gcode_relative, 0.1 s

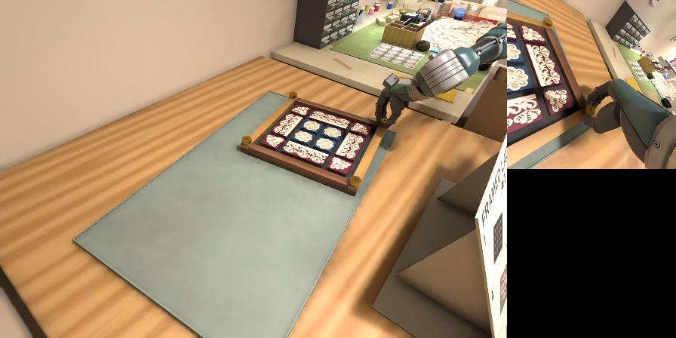R 468 -225 50, 3 -3 -100, 67 -74 5, 17, tips 15 32 124, 24 62 125, 7 64 125, -10 43 56, -22 42 51. Base. Camera 365 607 522, 40 -63 -66, -83 -56 3

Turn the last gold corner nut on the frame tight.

G91 G1 X0.1 Y0.2 Z1.7 A0.0 B0.1 C3.1 S2.3
M100 (thumb) -0.1 -4.4 1.6
M100 (index) 0.9 2.7 1.1
M100 (middle) 0.6 2.8 1.3
